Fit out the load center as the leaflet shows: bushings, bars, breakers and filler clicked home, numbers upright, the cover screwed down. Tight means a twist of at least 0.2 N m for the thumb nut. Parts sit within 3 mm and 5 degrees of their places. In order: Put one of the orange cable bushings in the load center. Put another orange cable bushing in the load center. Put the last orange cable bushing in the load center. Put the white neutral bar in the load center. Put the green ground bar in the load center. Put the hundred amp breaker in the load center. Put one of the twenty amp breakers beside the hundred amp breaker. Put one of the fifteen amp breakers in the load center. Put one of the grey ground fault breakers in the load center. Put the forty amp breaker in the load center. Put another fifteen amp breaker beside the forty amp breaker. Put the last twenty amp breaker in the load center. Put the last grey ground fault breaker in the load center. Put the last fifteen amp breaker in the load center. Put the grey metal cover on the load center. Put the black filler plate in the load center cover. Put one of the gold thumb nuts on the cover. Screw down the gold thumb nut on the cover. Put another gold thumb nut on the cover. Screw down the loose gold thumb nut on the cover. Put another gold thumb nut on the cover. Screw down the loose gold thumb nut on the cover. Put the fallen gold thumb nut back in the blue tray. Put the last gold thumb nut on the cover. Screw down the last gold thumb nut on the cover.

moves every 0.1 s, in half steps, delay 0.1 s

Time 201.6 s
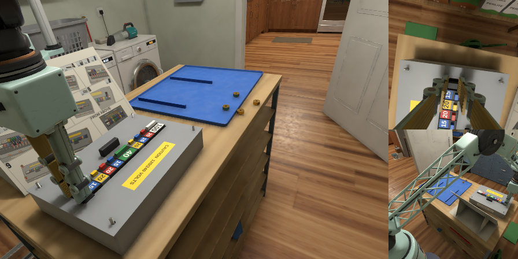C534 R433581329500600500411500546023e373431406

hold
hold
hold
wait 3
R500482500
R505464504500502500508
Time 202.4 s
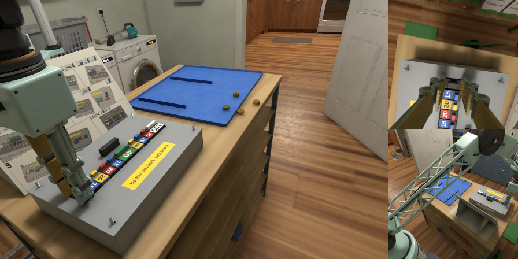C534 R433581329500600500411500546035e373430406

R522448524
R545448545500506500500
R566462566499514502500
R576480577499520502500
R582496584502528501500
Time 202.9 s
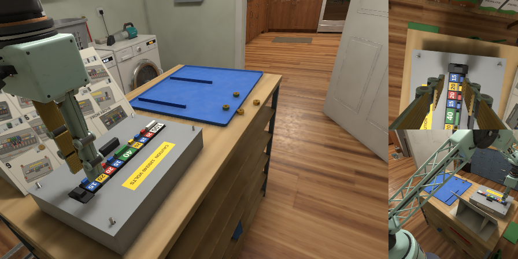C534 R441571337500600499414501550043e375424413

R581500586502534501500
R582502584500540500500
R584504585501542498500
R582506584503544499500
R580506584503542499500
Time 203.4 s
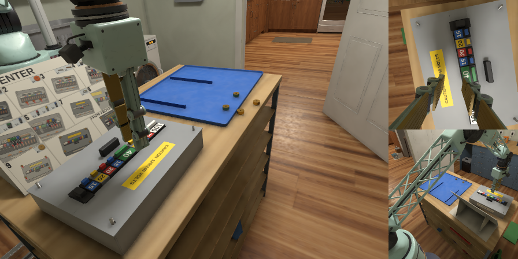C534 R462570358499600499434500575043e388423426

R584504585501542498500
R584502585501542498500
R582504584501544498500
R583508583501544498500
R582504584502542496500
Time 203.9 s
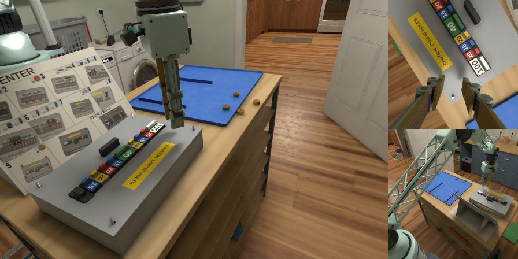C534 R483571380499600499467500594043e401427438

R582504584502542496500
R582504584501542498500
R584506585501542498500
R584506585501542498500
R582504584502542496500
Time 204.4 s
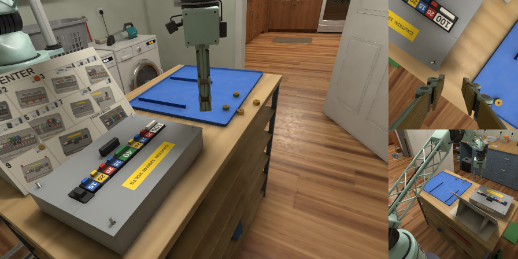C534 R505573402499600499505501600043e413433451

R583508583502542496500
R583514583501540498500
R580526579501536498500
R573540576501530498500
R558556560502520496500
